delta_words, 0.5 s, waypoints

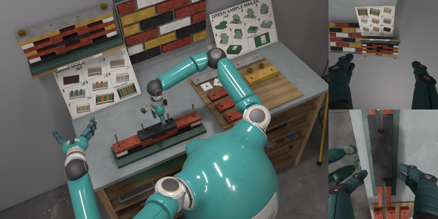R -147 1267 1011, -1 100 0, -40 -1 92, 69, tips 0 -45 146, 12 42 147, -12 42 147. L -437 961 760, -27 24 93, -96 0 -28, 126, tips 0 75 145, 12 -74 147, -12 -74 147. Base. Camera 1421, -8 76 65, 99 10 0

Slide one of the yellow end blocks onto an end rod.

R right 53 up 87 away 52 tipaway 0 open 3t500499500i500502500m500503500 L right 0 tipaway 0 B499500500
